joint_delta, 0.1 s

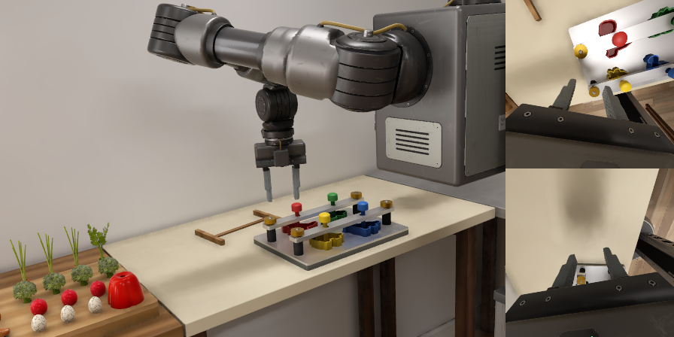R joints 106 32 -115 120 -70 4 70, 456 -224 992, 0 0 -100, -97 -26 0, 50. L joints 105 26 -113 126 -69 1 -23, 422 182 985, 0 0 -100, -50 -87 0, 50. Torso joints 790. Base. Camera -559 850 1347, 83 -50 -24, -53 -84 -8

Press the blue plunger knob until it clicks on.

R499500500500500500500500 L518596476484490512388500 B500500500
